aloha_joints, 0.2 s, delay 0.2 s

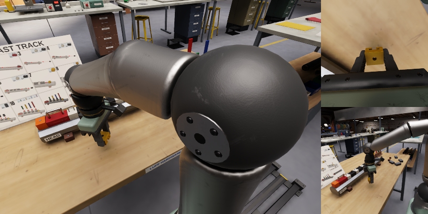R joints -26 -2 -9 116 0 65 146, 393 110 903, 0 0 -100, -78 62 0, 38. Torso joints 311. Base. Head -30 41. Camera 6 108 1331, 66 -37 -66, -49 -87 0
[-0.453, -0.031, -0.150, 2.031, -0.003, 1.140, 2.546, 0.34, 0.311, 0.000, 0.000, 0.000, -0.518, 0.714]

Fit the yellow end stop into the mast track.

[-0.325, 0.002, -0.274, 1.845, 0.006, 1.296, 2.099, 0.25, 0.311, 0.000, 0.000, 0.000, -0.518, 0.714]
